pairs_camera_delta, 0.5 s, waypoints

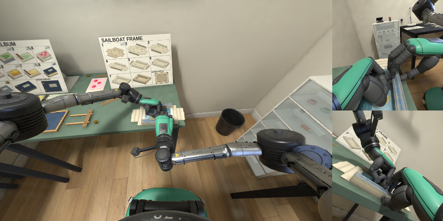R -28 54 556, -3 -2 100, -2 -100 -2, 17, tips 14 31 124, 21 62 125, 4 62 125, -13 62 122, -28 63 110. L -37 41 585, 36 87 35, -93 37 2, 0, tips 21 -44 80, 17 -47 124, 6 -44 74, -10 -40 66, -22 -39 60. Base. Head 1 41. Camera 490, 0 -63 -77

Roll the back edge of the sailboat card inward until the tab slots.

R: position x=+0 y=+0 z=+5 rotation rx=+0.1 ry=+0.1 rz=+0.0 grip=-16 thumb thumb_x=+1 thumb_y=+7 thumb_z=-2 index index_x=+0 index_y=-3 index_z=-1 middle middle_x=+0 middle_y=-2 middle_z=-1 ring ring_x=+0 ring_y=-5 ring_z=+0 little little_x=+0 little_y=-4 little_z=+0 | L: position x=+1 y=+11 z=-5 rotation rx=-0.3 ry=+0.1 rz=+0.2 thumb thumb_x=+0 thumb_y=+0 thumb_z=+0 index index_x=+0 index_y=-3 index_z=+1 middle middle_x=+0 middle_y=+0 middle_z=+0 ring ring_x=+0 ring_y=+0 ring_z=+0 little little_x=+0 little_y=+0 little_z=-1 | base forward=+0 left=+0 turn_left=+0.0 | head pan=+0.1 tilt=+0.0
